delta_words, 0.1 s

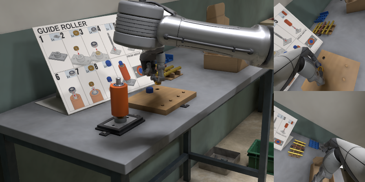R 285 121 1505, 0 100 0, -57 0 82, 104, tips 9 -10 133, 25 112 135, 7 113 135, -11 113 131. L 56 385 1264, 8 98 -19, 40 -21 -89, 5, tips 17 -36 123, 18 -66 123, 7 -47 72, -11 -44 64. Camera 446, -1 31 95, 100 4 0

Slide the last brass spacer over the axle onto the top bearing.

R near 1 L left 20 up 28 near 38 tipaway 0 close 5t501493497i501505498m500500498r500500498
